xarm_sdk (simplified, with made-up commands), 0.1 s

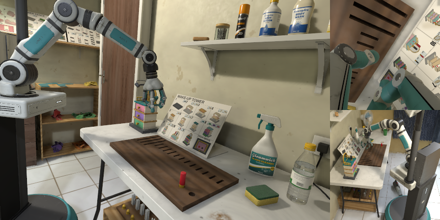R 692 140 964, 22 8 -97, 95 23 23, 37, tips 0 -27 146, -20 7 93, 16 22 147, -15 22 147, -97 -31 140. Base. Camera 758 -870 1153, -2 98 -20, 99 4 10
arm.set_servo_cartesian([691.7, 139.6, 964.0, 166.6, -1.7, 103.9])
arm.set_gripper_position(201)
arm.move_thumb(0.0, -26.9, 146.5)
arm.move_index(-19.9, 6.8, 92.9)
arm.move_middle(15.5, 21.7, 146.7)
arm.move_ring(-15.2, 21.6, 146.6)
arm.move_little(-97.4, -31.5, 140.3)
base.move(0.0, 0.0, 0.0)

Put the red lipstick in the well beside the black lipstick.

arm.set_servo_cartesian([713.3, 81.0, 945.7, 167.4, -1.0, 97.9])
arm.set_gripper_position(202)
arm.move_thumb(0.0, -27.0, 145.8)
arm.move_index(-20.0, 6.8, 93.5)
arm.move_middle(16.0, 22.1, 146.9)
arm.move_ring(-15.4, 21.8, 147.3)
arm.move_little(-97.4, -31.5, 140.4)
base.move(0.0, -0.1, 0.0)
